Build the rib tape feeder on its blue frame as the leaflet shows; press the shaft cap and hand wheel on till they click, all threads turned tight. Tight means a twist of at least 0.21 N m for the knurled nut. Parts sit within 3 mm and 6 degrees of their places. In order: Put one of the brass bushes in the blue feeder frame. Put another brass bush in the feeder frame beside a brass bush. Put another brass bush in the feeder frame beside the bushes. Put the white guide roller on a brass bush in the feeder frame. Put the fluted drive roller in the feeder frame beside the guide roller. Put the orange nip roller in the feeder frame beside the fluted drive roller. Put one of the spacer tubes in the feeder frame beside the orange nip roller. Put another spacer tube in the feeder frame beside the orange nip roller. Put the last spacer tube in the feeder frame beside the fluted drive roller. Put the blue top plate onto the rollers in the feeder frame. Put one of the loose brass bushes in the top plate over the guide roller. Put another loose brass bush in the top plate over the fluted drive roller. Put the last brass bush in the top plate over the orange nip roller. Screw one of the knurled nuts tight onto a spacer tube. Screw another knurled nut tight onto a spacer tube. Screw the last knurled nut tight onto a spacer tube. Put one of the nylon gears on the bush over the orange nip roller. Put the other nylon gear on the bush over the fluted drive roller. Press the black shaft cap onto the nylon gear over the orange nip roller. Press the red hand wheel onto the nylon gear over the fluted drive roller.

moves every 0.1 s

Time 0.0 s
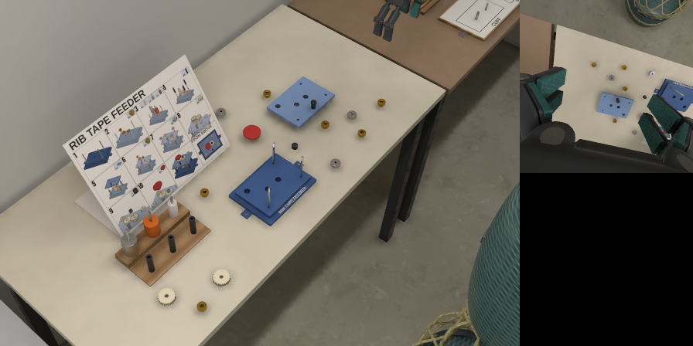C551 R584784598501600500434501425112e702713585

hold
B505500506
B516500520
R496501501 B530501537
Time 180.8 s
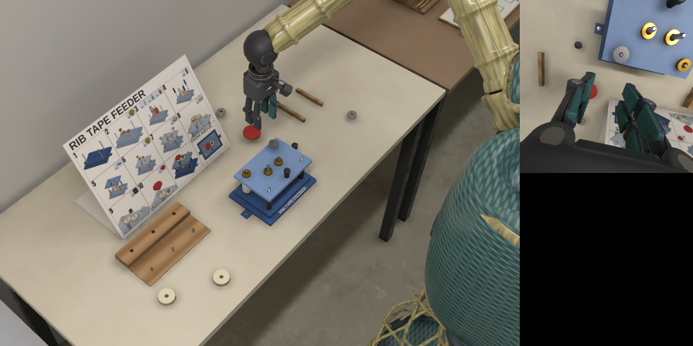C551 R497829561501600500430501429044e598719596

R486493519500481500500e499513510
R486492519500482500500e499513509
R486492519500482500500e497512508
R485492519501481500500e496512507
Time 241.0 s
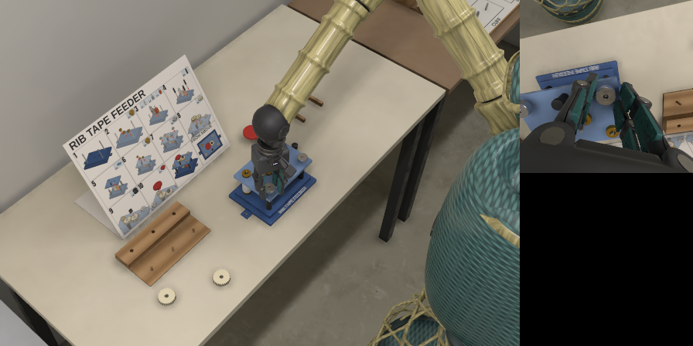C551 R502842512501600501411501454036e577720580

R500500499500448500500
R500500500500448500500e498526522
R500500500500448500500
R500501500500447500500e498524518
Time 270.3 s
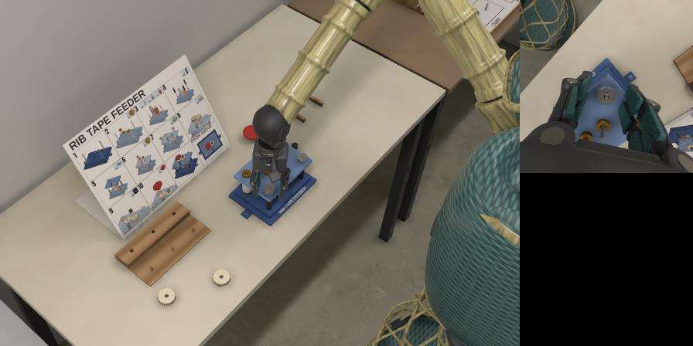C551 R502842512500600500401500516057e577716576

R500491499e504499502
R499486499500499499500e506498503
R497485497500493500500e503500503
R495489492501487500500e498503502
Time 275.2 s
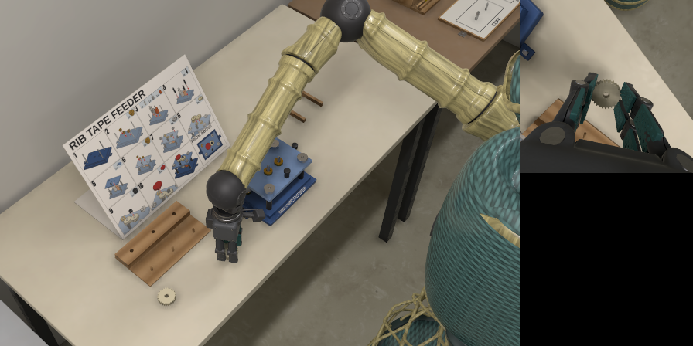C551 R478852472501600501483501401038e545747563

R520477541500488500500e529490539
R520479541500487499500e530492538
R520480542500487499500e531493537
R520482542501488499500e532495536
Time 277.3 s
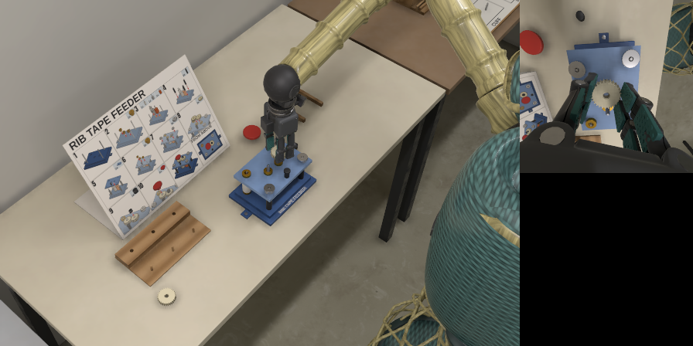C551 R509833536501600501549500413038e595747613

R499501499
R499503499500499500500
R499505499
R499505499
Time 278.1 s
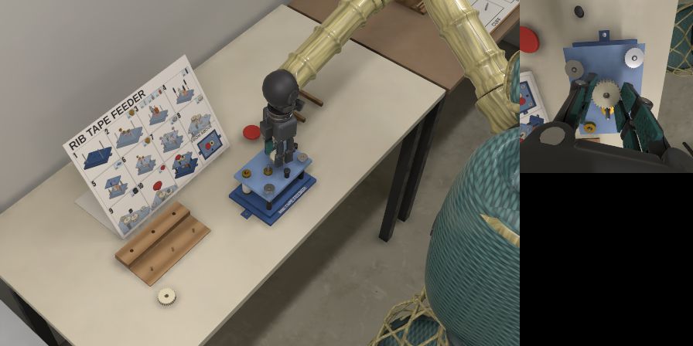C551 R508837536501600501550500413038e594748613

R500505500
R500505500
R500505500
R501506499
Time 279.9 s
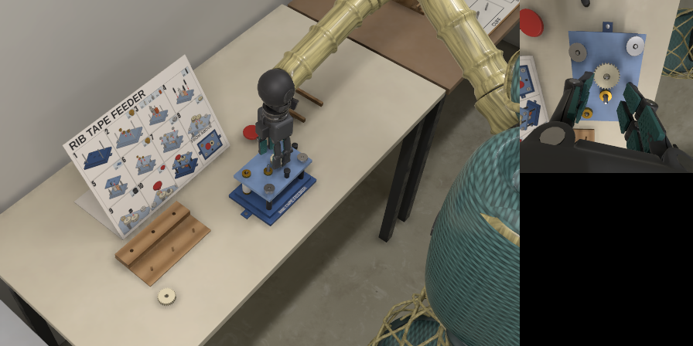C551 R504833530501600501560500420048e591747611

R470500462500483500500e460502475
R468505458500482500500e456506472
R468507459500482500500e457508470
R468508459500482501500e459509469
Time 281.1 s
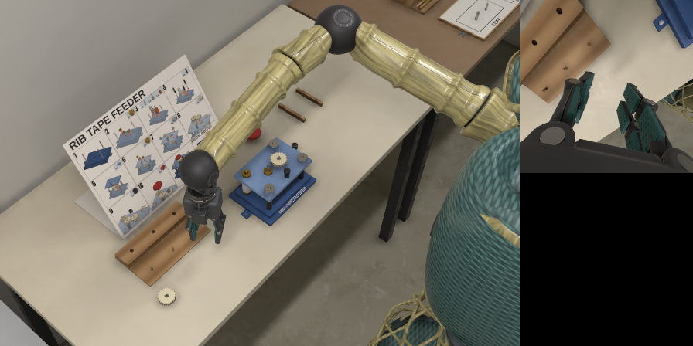C551 R462844477502600501599498489048e541762567

R468513460500482501500e474519458
R468514460499483501500e476521458
R469515461499483501500e478521457
R470517462500482501500e480522455
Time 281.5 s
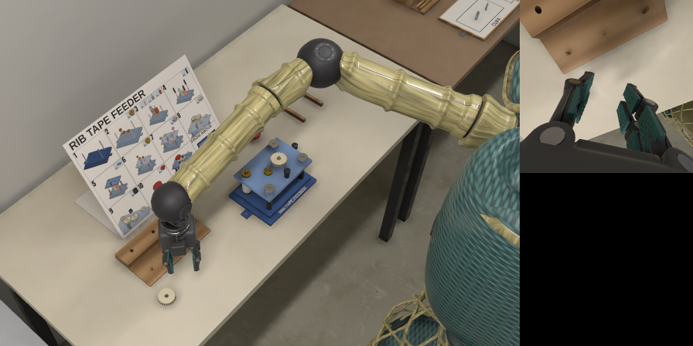C551 R449850460502600501599497515048e530771547

R471517464500482502500e483523457
R477517471500483502500
R485516482500485501500
R492514492500491501500
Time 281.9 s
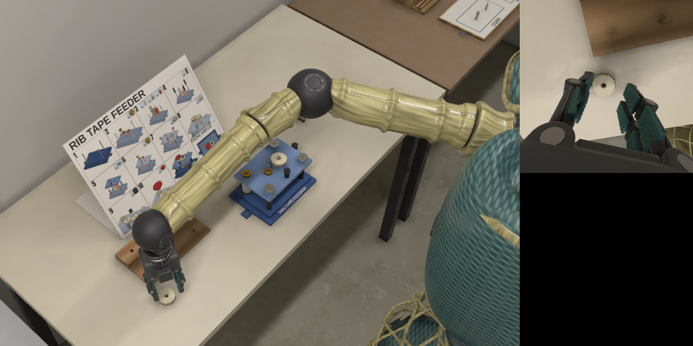C551 R440857449502600501592498538048e525780531

R497511498
R500507500
R500502500500500501500
hold
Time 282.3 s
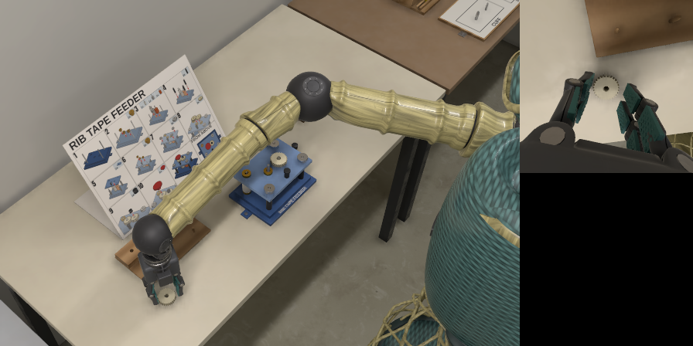C551 R440860448501600501592499539048e524781530

hold
R501506500500502500508
R501511499500503500500
R501513499500502500500e499511501
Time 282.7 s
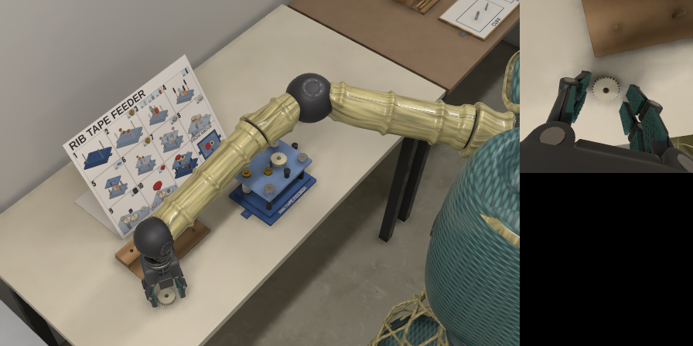C551 R440863448501600501593499537056e524782530

R500511499e500510502
R500509500
R500505500
R500502499
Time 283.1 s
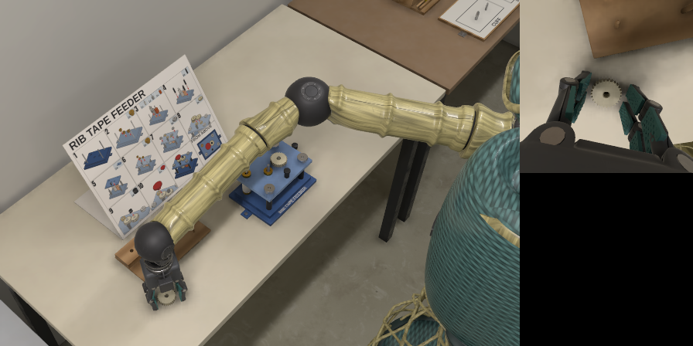C551 R440866448501600501593499536056e524785530

hold
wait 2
R500500500500500500471
hold
hold
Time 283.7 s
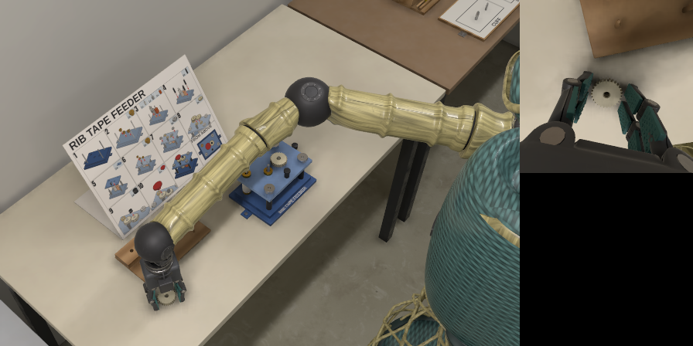C551 R440866448501600501593499536042e524785530

hold
hold
hold
R500495500
R500486500
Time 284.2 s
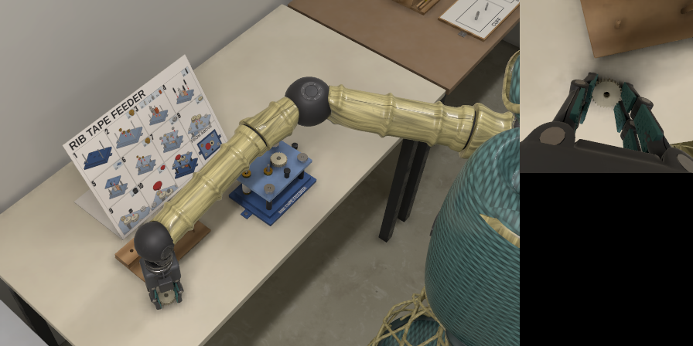C551 R440866448501600501593499536038e524785530

R503477504500502500500
R509471510500505500500e506481516
R516470521500509500500e510479529
R524475532500511500500e515476541
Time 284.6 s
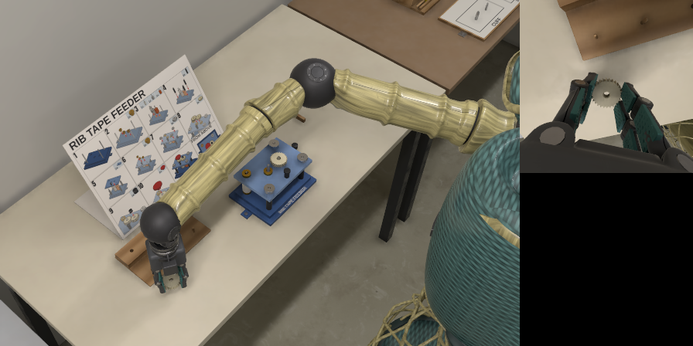C551 R445853454500600501596500527038e526777537

R530478539499513499500e519476548
R532480541499513499500e521478548
R532482541500513499500e523480546
R533482541500513499500e525480544
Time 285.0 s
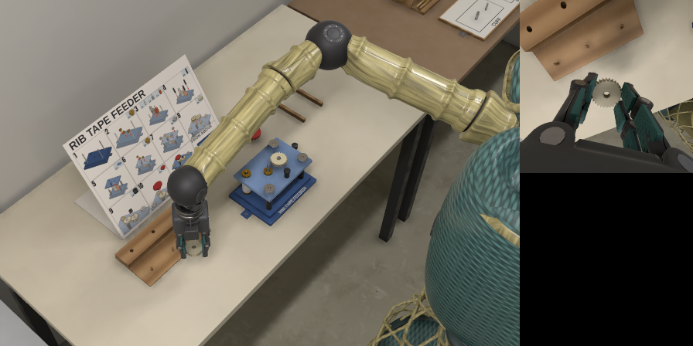C551 R458845472499600501600501508038e536766558

R533483541500514498500e527482542
R532483542500514498500e529483541
R532485542500513499500e531484540
R533485542501513499500e533483538
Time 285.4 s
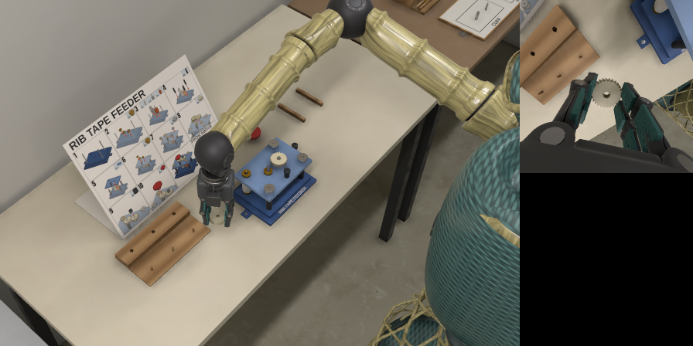C551 R472838490499600500599501488038e549758577

R533485542501513499500e534485536
R532485542500513499500e537487537
R533487542500513499500e538488535
R534487543500514498500e540489533
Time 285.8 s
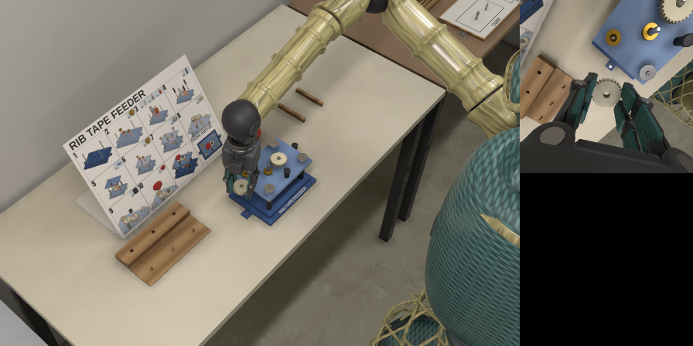C551 R487832508500600501595501469038e565752593

R533488542500514498500e541491532
R532490542500513499500e542493531
R528495537501512499500e537496526
R522502528501512499500
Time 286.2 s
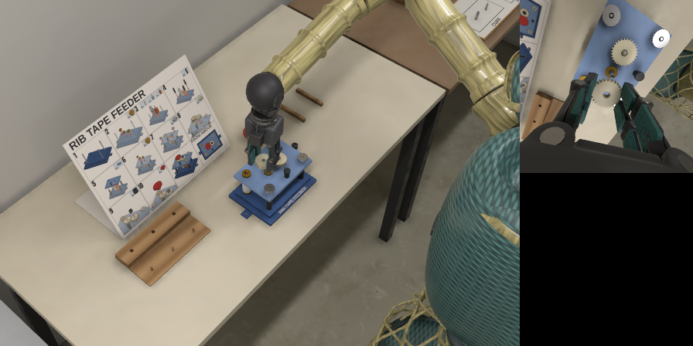C551 R500828525500600501587500451038e582749606

R513508517500509499500
R505510507
R501508501
R500504500501501500500
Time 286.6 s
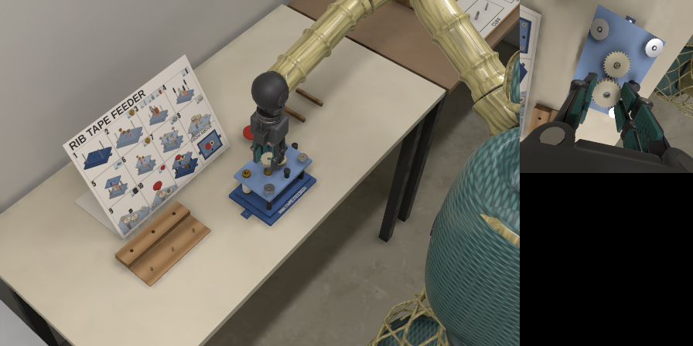C551 R502832528501600501584499446038e586750609

R500501500
R500500500500500500500
hold
hold
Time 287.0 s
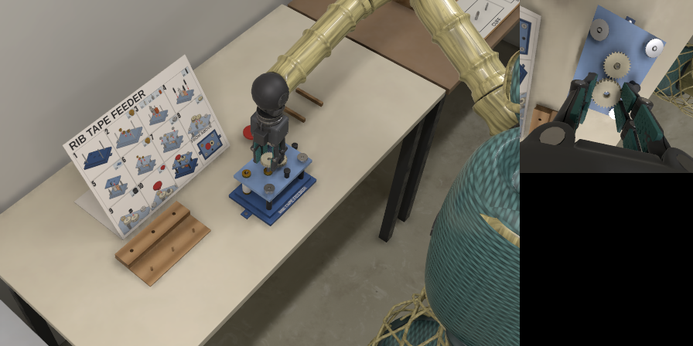C551 R502832528501600501584500446038e586750609

R500500499
R499503498500499500500
R499505498500498500500
R499506499
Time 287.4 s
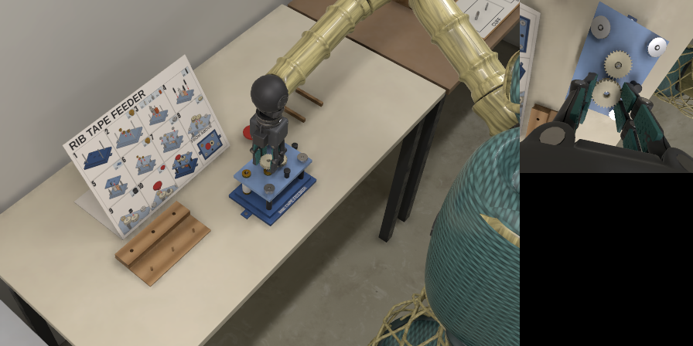C551 R501834527501600501585500447038e585750609

R500505500e499505502
R501505500e499506502
R500506500
R500506499
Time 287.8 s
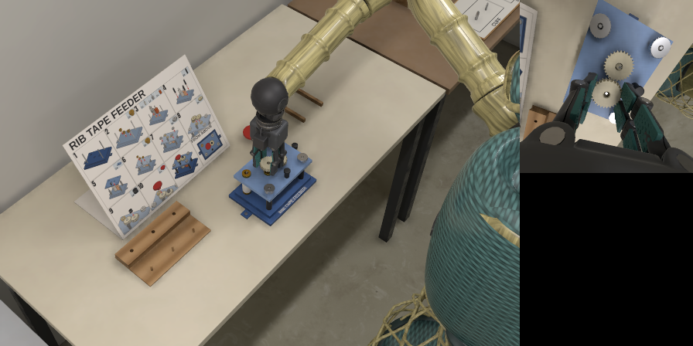C551 R501836528501600501585500447038e585752609

R500505499
R500505500
R500506500
R500506500
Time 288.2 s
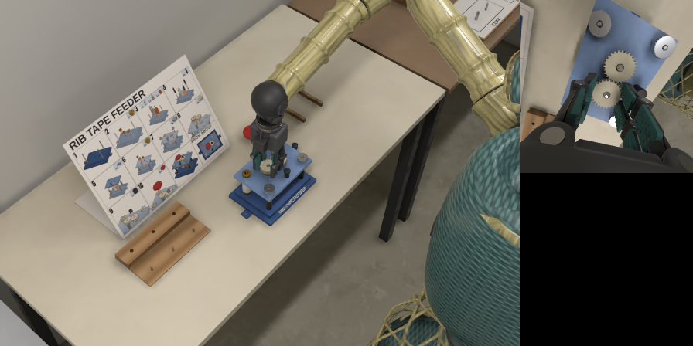C551 R501839527501600501585500447038e584753609

R500505500
R500504499
R500503499
R500502500
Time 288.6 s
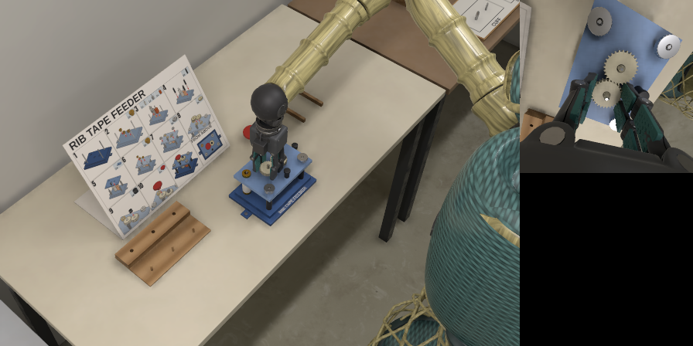C551 R501840527501600501585500447038e584754609

hold
hold
R501500499500500500510
R500499499500500500508
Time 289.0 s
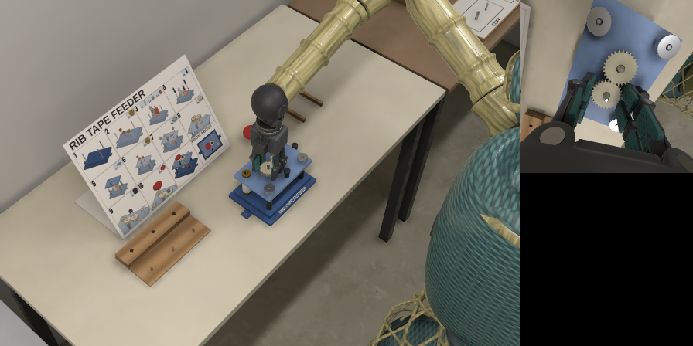C551 R502841527501600501585500447048e584754609

R500498500
hold
R500497500
R500491500e501499500
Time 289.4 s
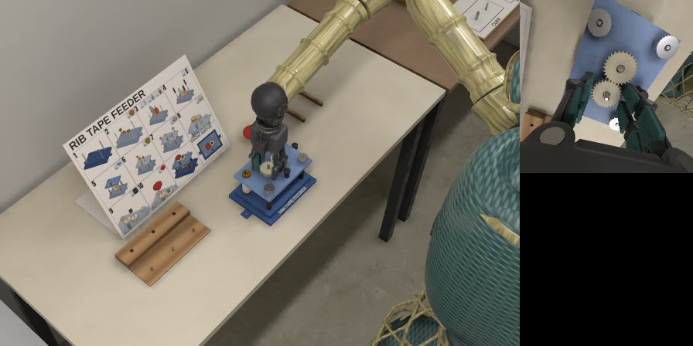C551 R501839528501600501585500447046e584753609

R501485501e505496501
R506480511e514494506
R511479523e525494512
R517487537e534500519
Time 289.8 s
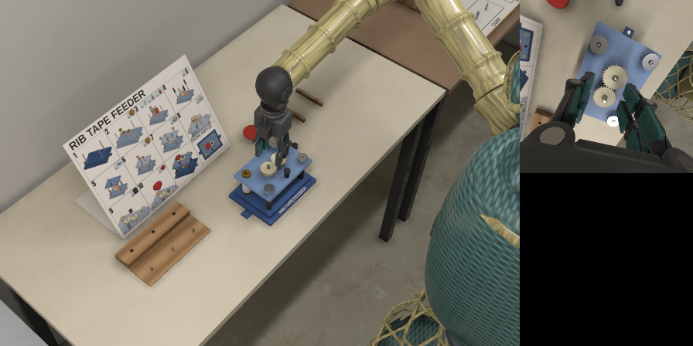C551 R505831535501600501585500447046e590751612

R522498546e541507524
R523506549e543511524
R523511548501500500500e541515522
R522518546e539518520
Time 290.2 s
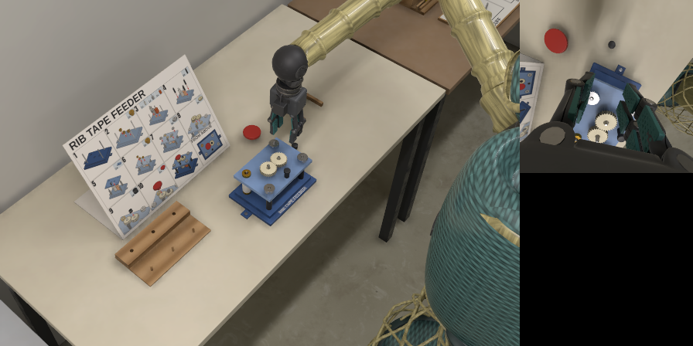C551 R513834553500600501585500447046e609756623

R520526542e533518516
R516535533e524521513
R511541523e514521510
R506540512e504518506
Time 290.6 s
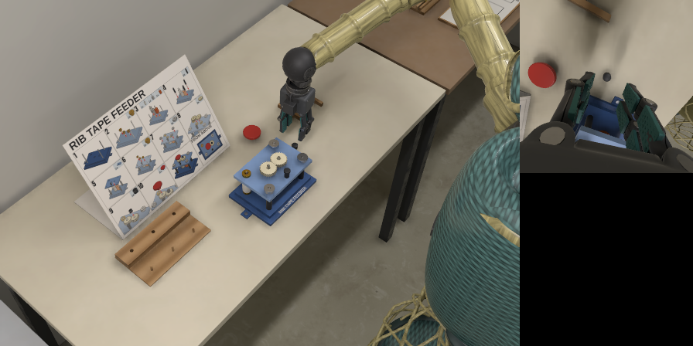C551 R520848568501600501585500447046e620765629

R502532504e498513503
R500523499e495509501
R500513499
R500506499
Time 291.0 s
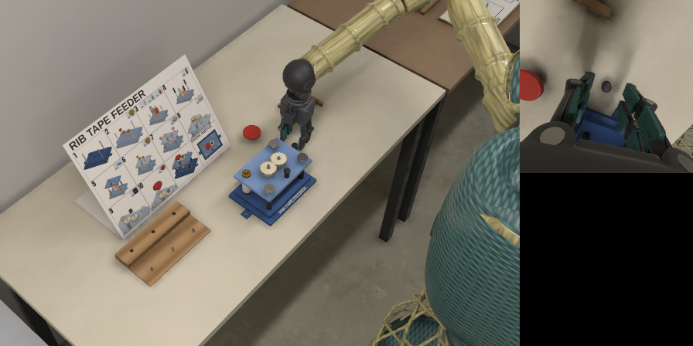C551 R521859569501600501585500447046e619769630

hold
hold
hold
R500505500500500500488
R500512500
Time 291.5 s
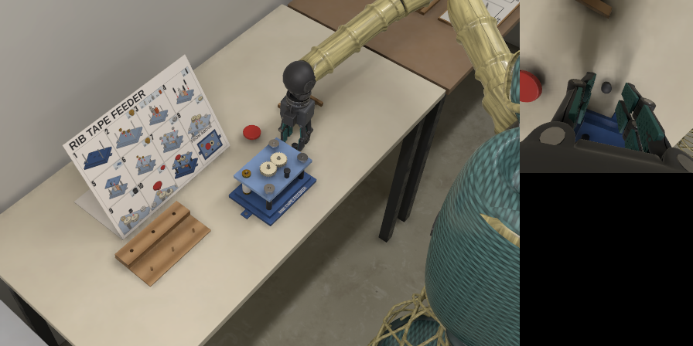C551 R521860569501600501585500447043e619770630

R500514500
R500513500
R500509500
R500505499
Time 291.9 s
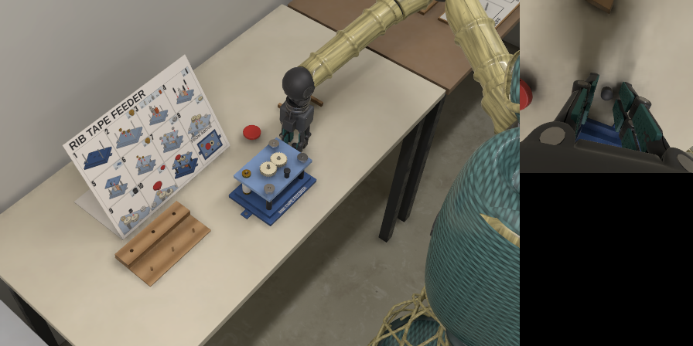C551 R521866570501600501585500447034e617771630

R500502499
hold
hold
R500500500500500500466
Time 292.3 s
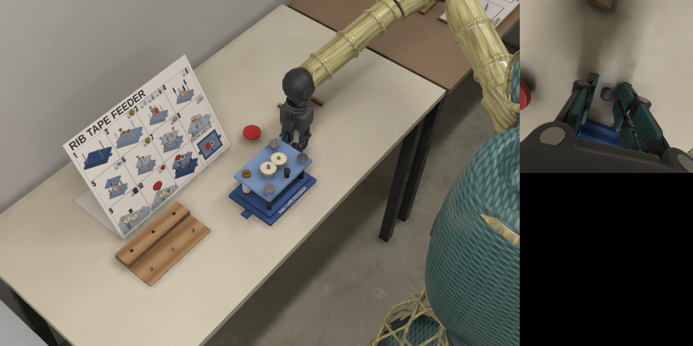C551 R521866570501600501585500447034e617771630

Re501504501
hold
hold
R500498500
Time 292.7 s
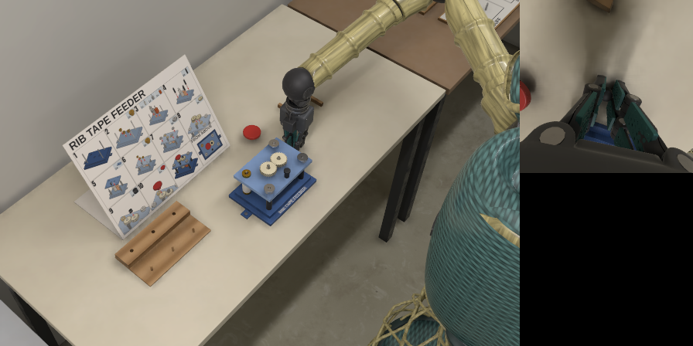C551 R521866570501600501585500447014e617773630

R500491499
R500483499
R499473498
R498465496e504487498
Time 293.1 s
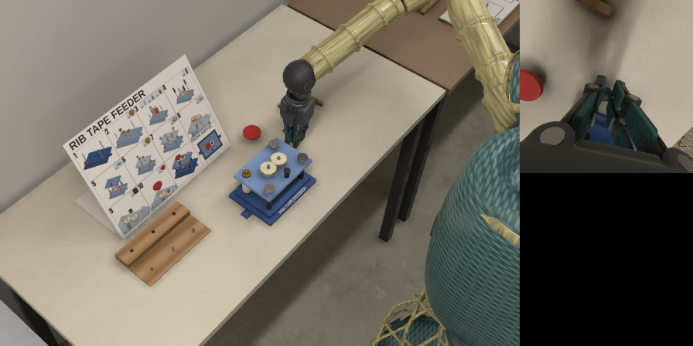C551 R521860569500600501585500447014e619769630

R496459489e499484496
R493457482e492481493
R490460474e485479490
R488465468e479479487
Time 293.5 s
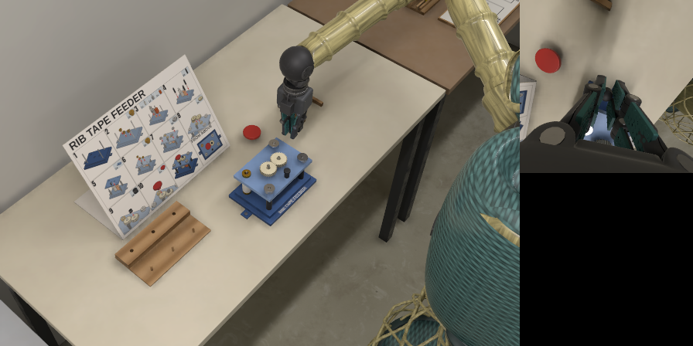C551 R518840560500600501585500447014e616761627

R486470464e474480485
R485474461e471482484
R485480459e469484482
R486486459e469486481
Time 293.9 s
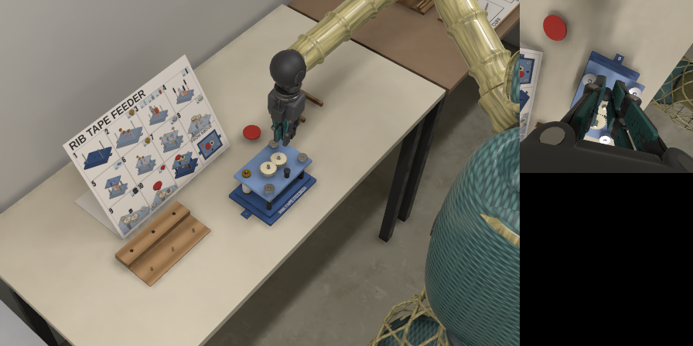C551 R512830546501600502585500447014e604753620

R488498468e474493485
R492508479e481500491
R497512490
R499510498
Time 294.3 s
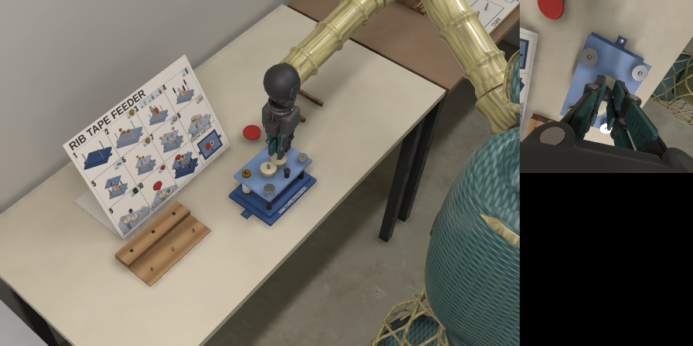C551 R509833536501600501585500447014e595751615

R500505500
hold
hold
R500500500
R500502499
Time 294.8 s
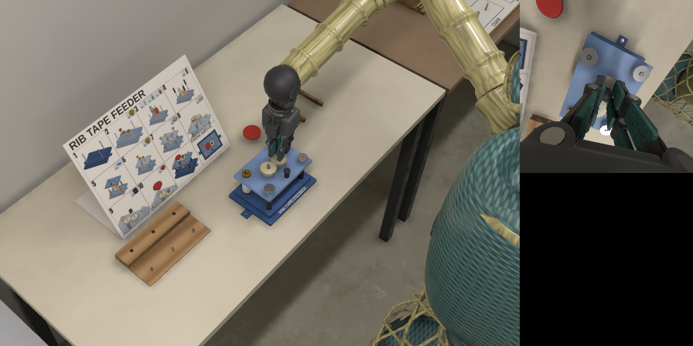C551 R509834536501600501585500447014e595752615

R499505499
R499506499
R500505499
R500505499
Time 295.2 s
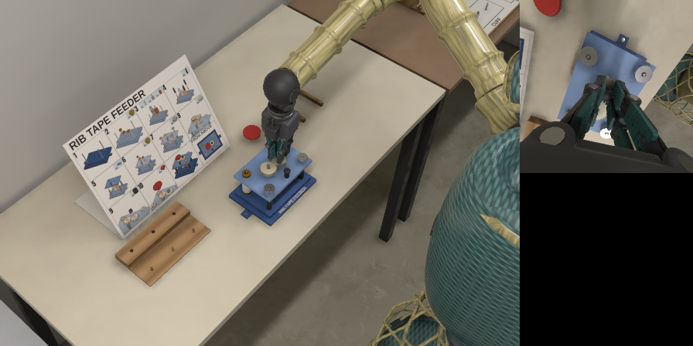C551 R508836536501600501585500447014e594753615

R500506500
R500505500
hold
hold
R500501499
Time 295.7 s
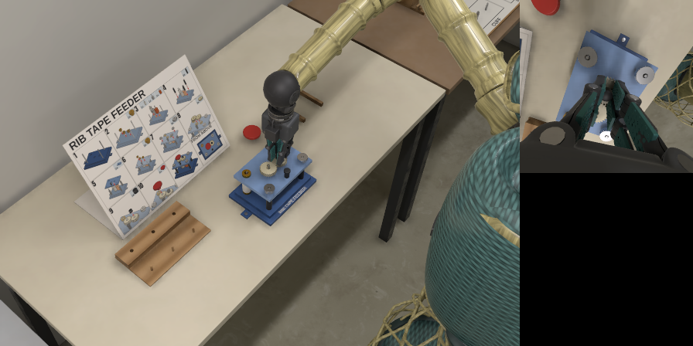C551 R509837536501600501585500447014e594753615

R500502500
R500504500
R500505500
hold
R500505500
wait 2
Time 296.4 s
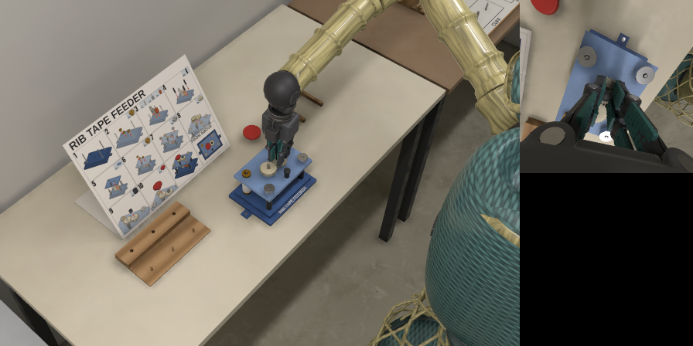C551 R509838536501600501585500447014e594753615

R500503500e500505502
R500500500
hold
hold
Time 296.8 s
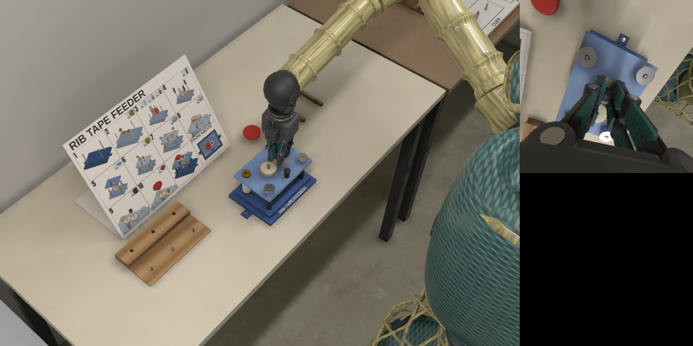C551 R509838536501600501585500447014e594754615

hold
R499499500500500500518
hold
R500498499
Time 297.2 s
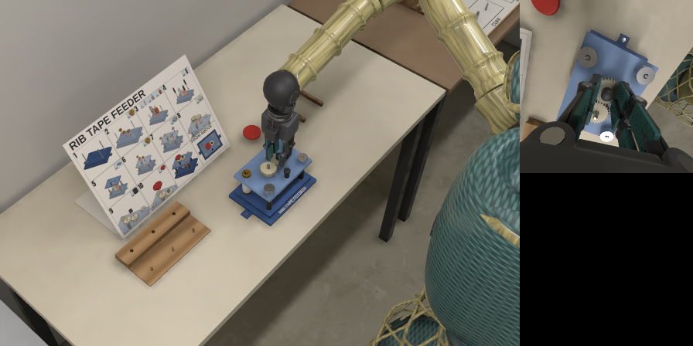C551 R508838536501600501585500447032e594754615

R500497499
R500492500
R499488502
R495487513
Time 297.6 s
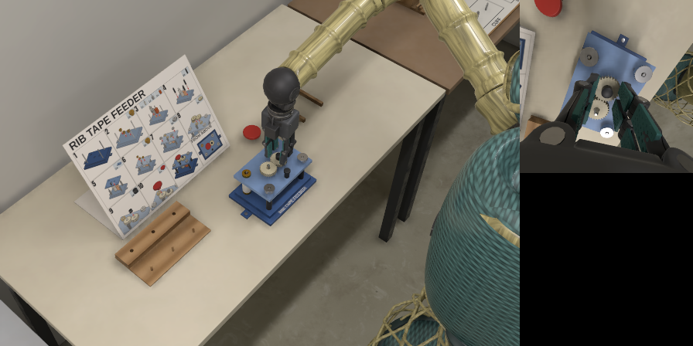C551 R508835536501600501585500447032e595752615

R490491526e509503506
R485500536e509510509
R482508542e508513509
R482512544e507513508
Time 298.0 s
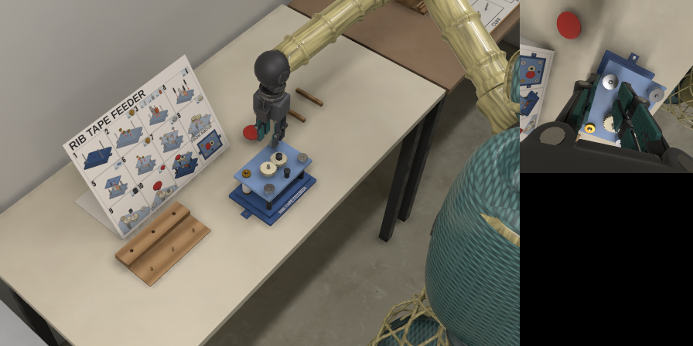C551 R502834550501600501585500447032e598755618

R483515543e505513507
R483518542e503514506
R483521541e501515505
R485525538e500516505
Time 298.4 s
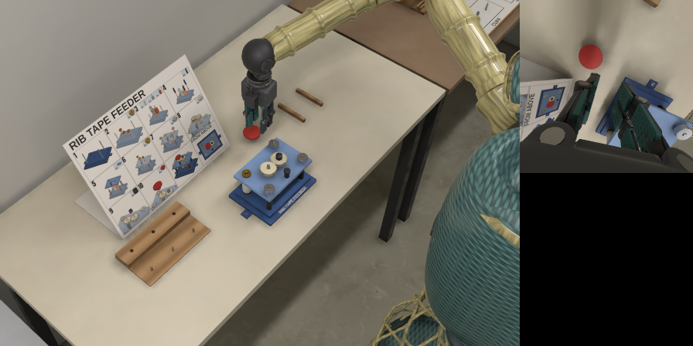C551 R494841569501600500585499447032e600762621

R487528533e498516504
R491529522e497515503
R495526512e496514502
R498519504
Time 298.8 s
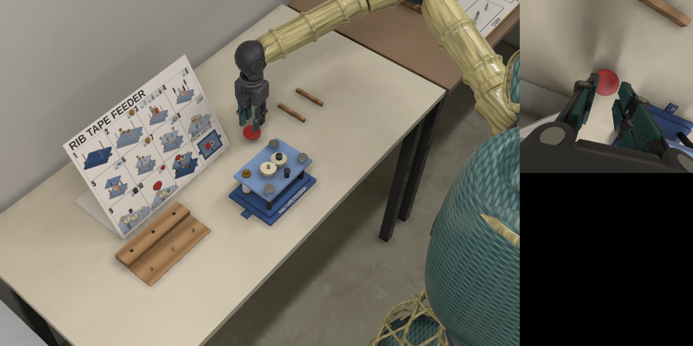C551 R490853579501600500585499447032e598769622

R500511500
R500506499
hold
hold
